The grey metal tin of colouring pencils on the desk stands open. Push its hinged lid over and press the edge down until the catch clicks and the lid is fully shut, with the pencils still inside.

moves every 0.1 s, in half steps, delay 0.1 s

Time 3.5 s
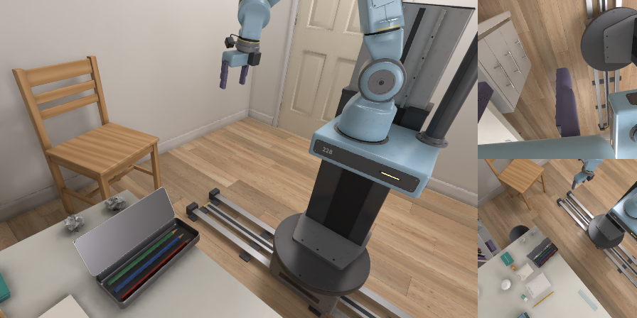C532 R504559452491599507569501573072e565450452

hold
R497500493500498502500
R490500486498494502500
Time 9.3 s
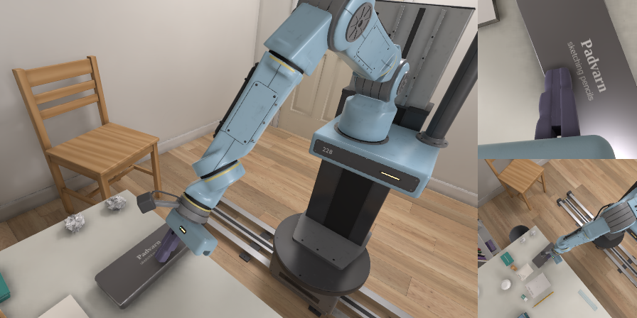C532 R468609330450574455433500574000e536505372

hold
hold
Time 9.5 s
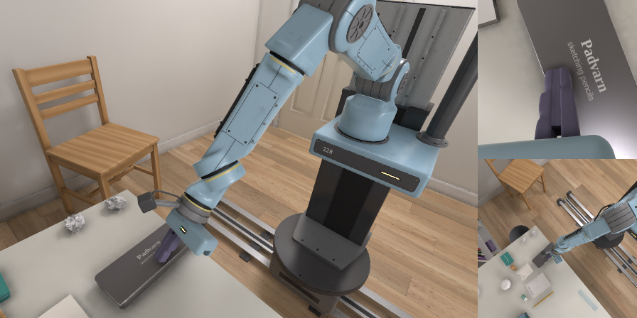C532 R468609330450574454433500574000e537505372

R500514500
R500504500
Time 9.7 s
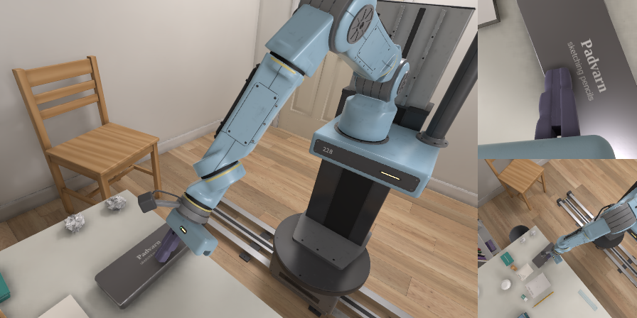C532 R468609330450573454433500574000e537505371

R500484500
R504458503500500500540
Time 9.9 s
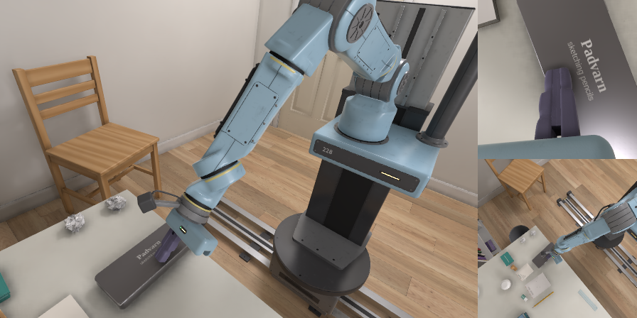C532 R468608330451574455433500574000e537503372

R509434508500500500540
R516424513500500500540
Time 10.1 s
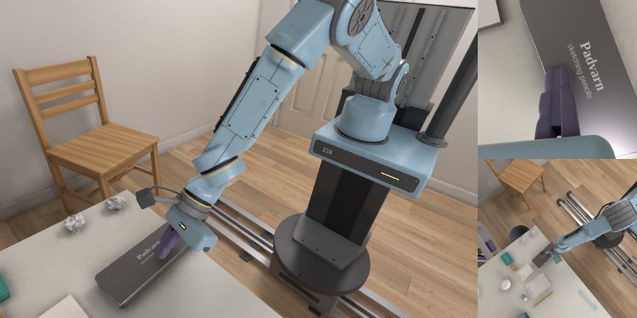C532 R468605330450574455433500574000e537501373

R523424521500500500540
R528428526500500500540
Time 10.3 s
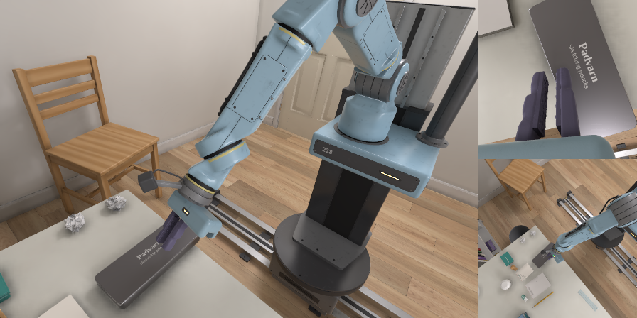C532 R470596331450574455433500574016e540494376

R529442528500500498540
R528458526500500498527
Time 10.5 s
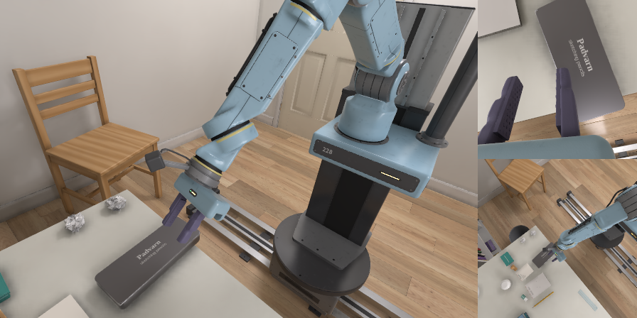C532 R473588334450574455432500574045e543486379

R521474520
R512484512
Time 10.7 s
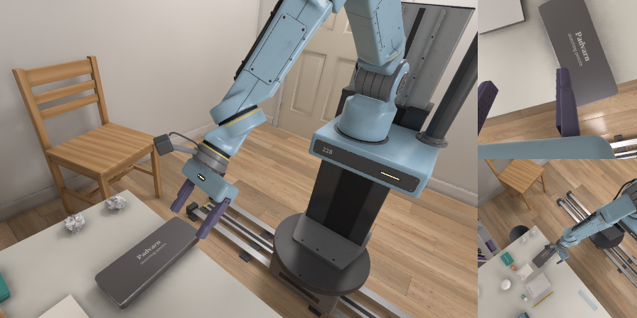C532 R476583337451574455433500574071e546481382

R505494505
hold
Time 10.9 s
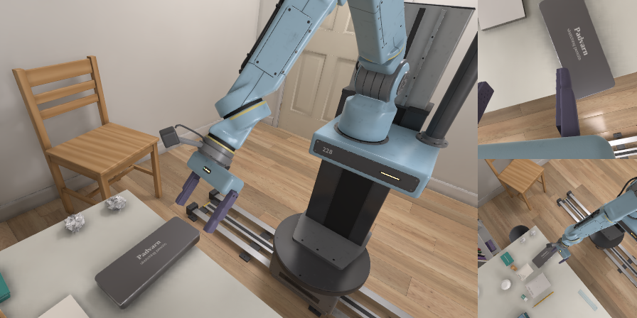C532 R478581338451574455432500574072e547479383

hold
hold
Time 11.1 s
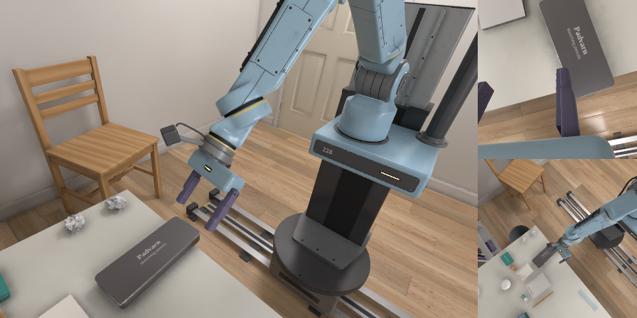C532 R478581339451575455432500574072e547478384

hold
hold
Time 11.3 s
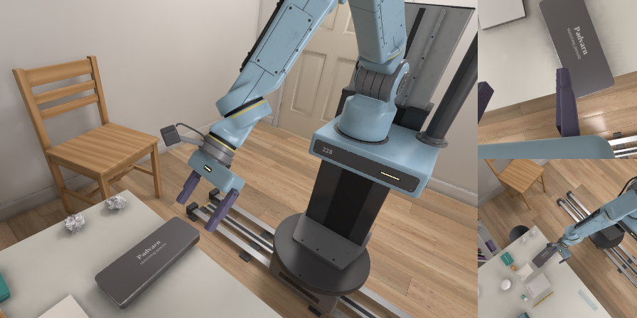C532 R478581339451575455432500574072e547478384

hold
hold
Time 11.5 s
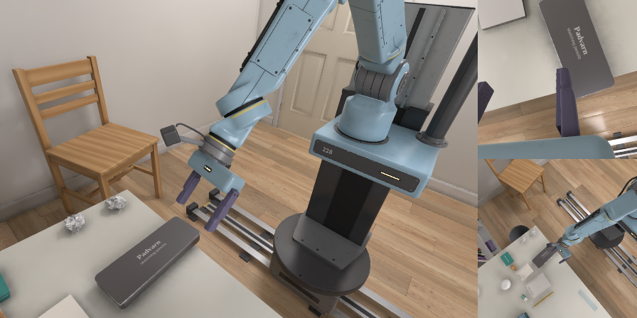C532 R478581339451575455432500574072e547478384

hold
hold
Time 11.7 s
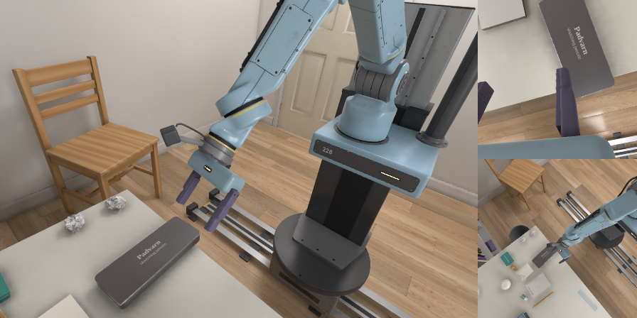C532 R478581339451575455432500574072e547478384

done
